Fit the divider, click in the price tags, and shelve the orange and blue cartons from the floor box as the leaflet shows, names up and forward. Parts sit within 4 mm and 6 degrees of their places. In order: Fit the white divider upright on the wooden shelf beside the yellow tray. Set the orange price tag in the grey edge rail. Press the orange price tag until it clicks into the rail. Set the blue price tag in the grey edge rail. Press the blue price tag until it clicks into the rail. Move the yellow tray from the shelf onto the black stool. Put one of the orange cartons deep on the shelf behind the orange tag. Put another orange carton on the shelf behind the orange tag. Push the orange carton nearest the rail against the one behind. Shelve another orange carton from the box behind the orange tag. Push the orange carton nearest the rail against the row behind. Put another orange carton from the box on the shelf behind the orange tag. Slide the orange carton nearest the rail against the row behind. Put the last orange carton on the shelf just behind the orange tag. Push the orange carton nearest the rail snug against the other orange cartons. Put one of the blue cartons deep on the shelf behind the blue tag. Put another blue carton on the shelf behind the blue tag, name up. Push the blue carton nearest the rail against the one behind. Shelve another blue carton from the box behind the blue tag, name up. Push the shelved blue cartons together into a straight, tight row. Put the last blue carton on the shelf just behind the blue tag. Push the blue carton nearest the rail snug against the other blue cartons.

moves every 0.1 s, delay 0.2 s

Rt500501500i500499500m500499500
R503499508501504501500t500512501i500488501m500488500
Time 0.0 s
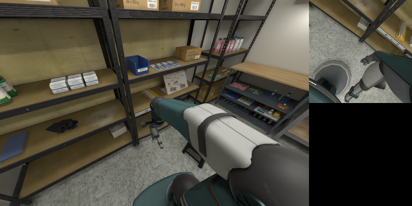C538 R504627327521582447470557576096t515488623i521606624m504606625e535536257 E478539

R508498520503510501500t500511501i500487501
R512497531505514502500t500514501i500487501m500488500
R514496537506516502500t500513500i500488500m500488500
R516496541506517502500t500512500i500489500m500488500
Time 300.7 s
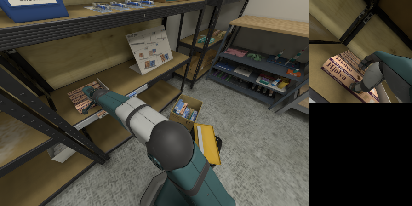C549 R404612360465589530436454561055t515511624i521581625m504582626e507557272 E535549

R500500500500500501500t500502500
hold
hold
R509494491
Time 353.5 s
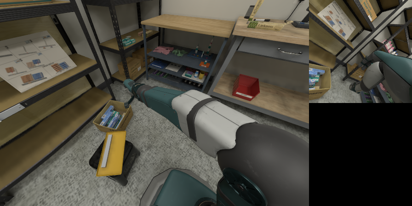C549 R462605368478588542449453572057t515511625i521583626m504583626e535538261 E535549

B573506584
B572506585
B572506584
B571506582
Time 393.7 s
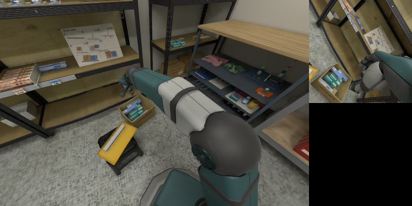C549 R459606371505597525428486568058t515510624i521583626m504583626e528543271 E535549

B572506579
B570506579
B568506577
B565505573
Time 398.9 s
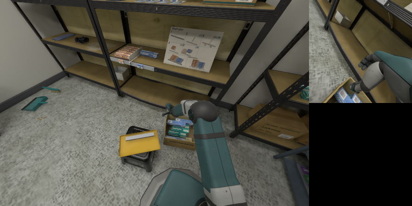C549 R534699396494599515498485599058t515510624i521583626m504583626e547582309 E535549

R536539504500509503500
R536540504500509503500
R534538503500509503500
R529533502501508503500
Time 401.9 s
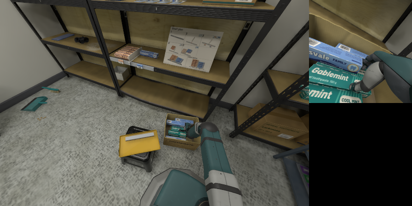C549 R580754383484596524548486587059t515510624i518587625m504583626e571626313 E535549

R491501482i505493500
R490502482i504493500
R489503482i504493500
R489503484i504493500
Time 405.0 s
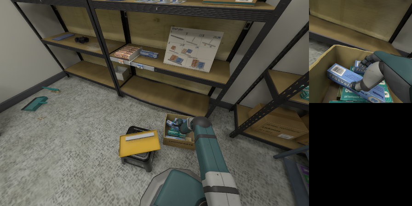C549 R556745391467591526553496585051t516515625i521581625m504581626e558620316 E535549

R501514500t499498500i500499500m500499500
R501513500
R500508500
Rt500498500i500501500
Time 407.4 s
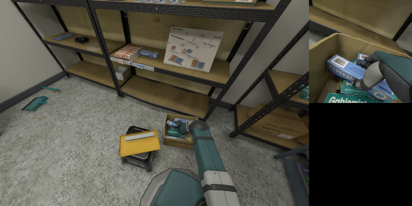C549 R558752390473595517545496589035t516521624i521571625m504571626e559625315 E535549

R504499499497491492500
R504499499497491492500
R504499498497490492500
R504499498497490492500
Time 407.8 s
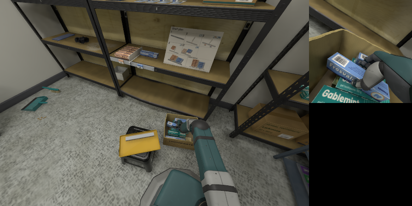C549 R559752390482598511533496594035t516521624i521571626m504571626e559624315 E535549

R504499499498490492500
R504499499498490492500
R504499498498491492500
R504500498499491492500
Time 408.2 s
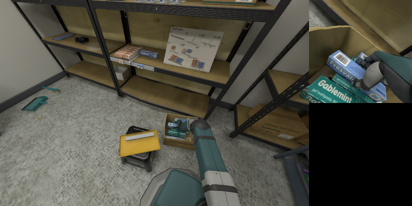C549 R561752389493600505519496598035t516521624i521571626m504571626e560623315 E535549

R504500498499490492500
R505500497499490492500
R505500497500490492500
R504500498500491492500
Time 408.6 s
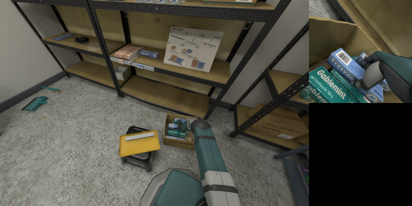C549 R564752388504600504504496600035t516521624i521571626m504571626e560622315 E535549

R504500498500492493500
R503500498500495495500t498513497
hold
hold
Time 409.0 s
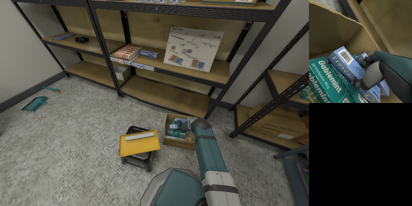C549 R565752387513599505493496600035t516521624i521571626m504571626e560622315 E535549

R500500500
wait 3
R500489500
R500477500
R500464501
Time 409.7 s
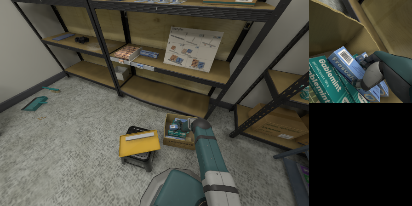C549 R565751387513599505493496600035t515521624i521571626m504571626e560620315 E535549

R500456500
R500449500
R499446500499499500500
R493446498498498500500
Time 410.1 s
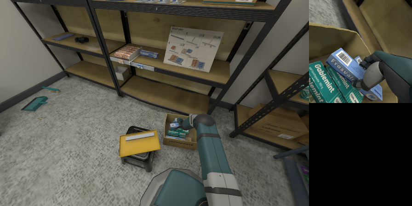C549 R565736387513599505492496600035t515521624i521571626m504571626e560603315 E535549

R486447496498497500500
R477451494497495500500
R471454493496493499500
R466457492496492499500
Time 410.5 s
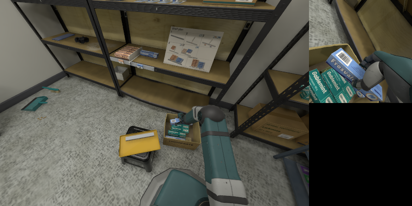C549 R561713386514599504489497599035t514521624i521571626m504571626e557583309 E535549

R465457491496492499500
R464458491495492499500
R464458491495492499500
R464458491495492499500
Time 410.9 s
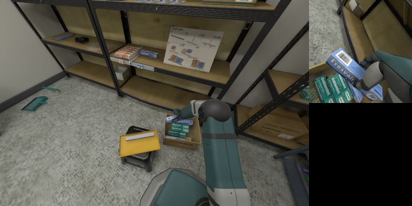C549 R547695382515599500478503597035t514521624i521571626m504571626e550568301 E535549

R464457491496492499500t501512498i499492498
R464457491496492499500
R464457489496492499500
R465457488496492499500
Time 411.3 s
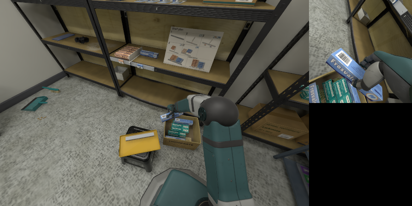C549 R532677378517598496466510594035t514521624i521571626m504571626e544557292 E535549

R466457487496492498500
R466457487495492498500
R466457486495492498500
R467457484496492498500
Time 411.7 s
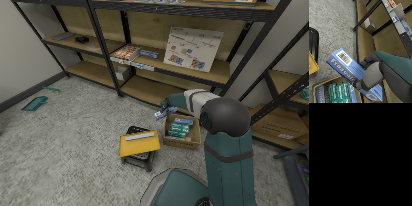C549 R518659372520598492455516588035t515521624i520571625m504571626e540549282 E535549

R468456483497491498500
R469457482496491498500
R469457481496492498500
R470457480496492498500
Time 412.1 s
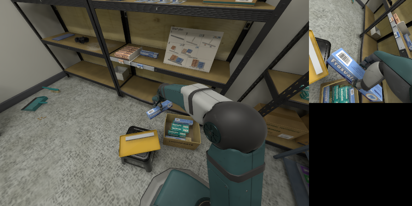C549 R505640365524596490445522580035t515521624i520571625m504571626e537544273 E535549

R470457480496492498500
R470457480496492498500
R470457480496491498500
R470457480496491497500
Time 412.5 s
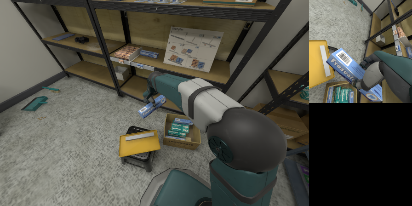C549 R492622357529595488436528572035t515521624i520571625m504571626e535541267 E535549

R471458481496492498500
R475464483497493498500
R480472487498494498500
R488485493
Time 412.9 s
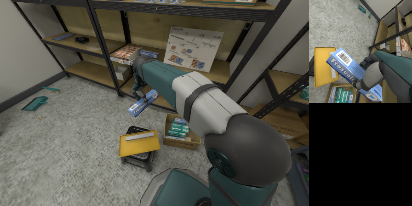C549 R481604349534593487429534562035t515521624i520571625m504571626e531541264 E535549

R496495497
hold
R500499500500500500500
hold
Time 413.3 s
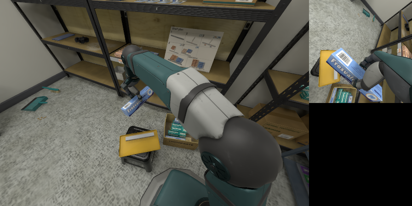C549 R477599346535593487427536558035t515521624i520571625m504571626e530541264 E535549

B497500497
B493500491
B487500484
B482500477
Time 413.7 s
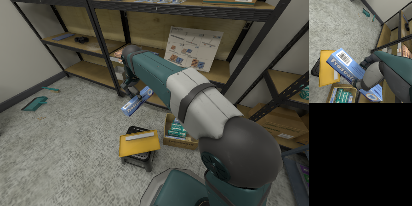C549 R477599346535593487427536558035t515521624i520571625m504571626e530541265 E535549

B477501470
R501499500 B473501463
B468501459
B463502454
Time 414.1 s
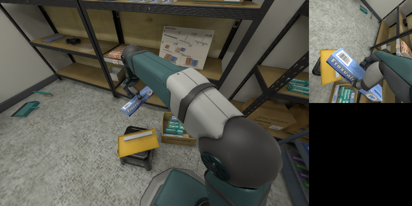C549 R477599346535593487427536558035t515521624i520571625m504571626e530541266 E535549

B458502448
R501499500 B454502444
B451503440
R501500501 B447503433
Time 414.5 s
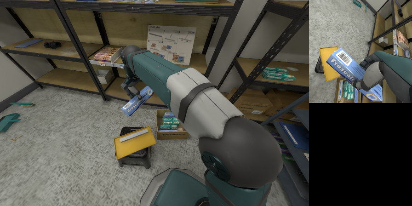C549 R477599346535593487427536558035t515521624i520571625m504571626e531541266 E535549

B444504430
R500499500 B441504428
B438504425
B435505422
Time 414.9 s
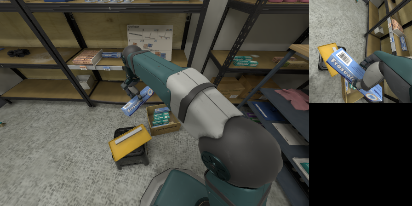C549 R477599346535593487427536558035t515521624i520571625m504571626e530541264 E535549

B434505418
B433506417
Rt502513498 B432506417
B431506417
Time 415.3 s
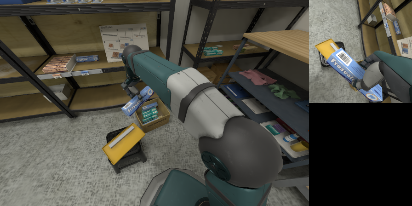C549 R477599346535593487427536558035t515521624i520571625m504571626e530541265 E535549

B431506417
B431506416
B432506417
B433506418
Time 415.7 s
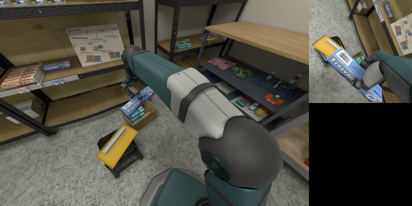C549 R477599346535593487427536558035t516521624i520571625m504571626e530541265 E535549

B434506420
B435505422
B438505426
B441505427
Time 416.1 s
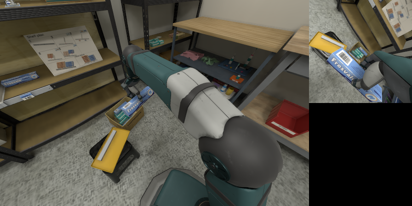C549 R477599346535593487427536558035t516521624i520571625m504571626e530541265 E535549

B443505430
Rt500512498i500491498m501495498 B446504435
B449504440
B453504445
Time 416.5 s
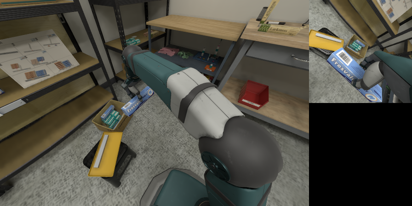C549 R477599346535593487427536558035t516521624i520571625m504571625e530541265 E535549

R500499500 B457503451
B462503458
B467502463
B471502469
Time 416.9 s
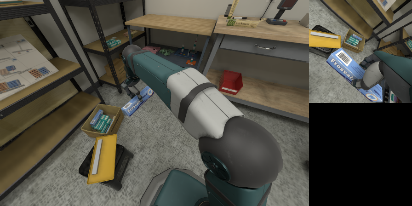C549 R477599346535593487427536558035t515521625i521571625m505571625e530541265 E535549

B475501476
R500499499 B480501482
R499500499 B486501487
B491501492
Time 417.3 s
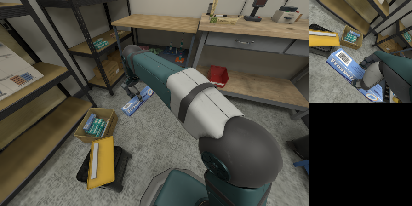C549 R477599346535593487427536558035t515521625i521571625m505571625e530541265 E535549

B496501496
hold
hold
hold
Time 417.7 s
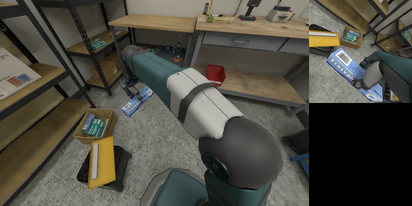C549 R477599346535593487427536558035t515521625i521571625m505571625e530541264 E535549

hold
hold
hold
hold
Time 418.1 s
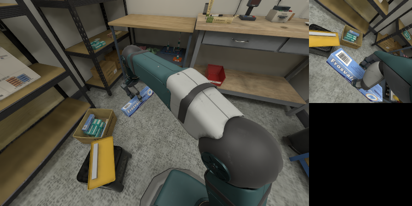C549 R477599346535593487427536558035t515521625i521571625m505571625e530541264 E535549

hold
B499500499
B496500497
B491500492
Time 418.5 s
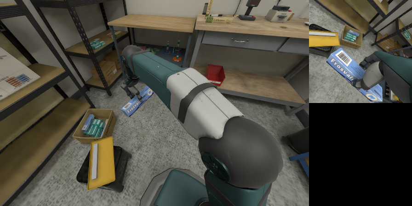C549 R477599346535593487427536558035t515521625i521571625m505571625e530541264 E535549

B485500488
B479500485
B473500482
B468500478
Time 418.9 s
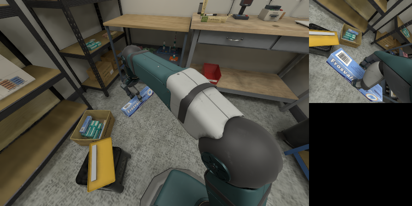C549 R477599346535593487427536558035t515521625i521571625m505571625e530541264 E535549

B464500473
R501499500 B459501467
B455501462
B450501458
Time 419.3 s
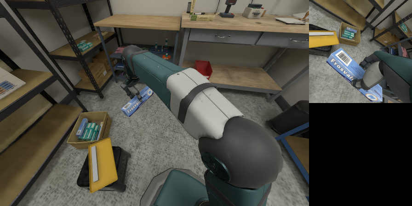C549 R477599346535593487427536558035t515521625i521571625m505571625e530541264 E535549

B446501454
R501499500 B442502448
B439502444
B436503441
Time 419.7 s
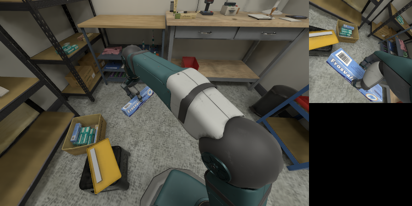C549 R477599346535593487427536558035t515521625i521571625m505571625e531541267 E535549

B433503438
B431503435
R500499500 B429504433
B427504430
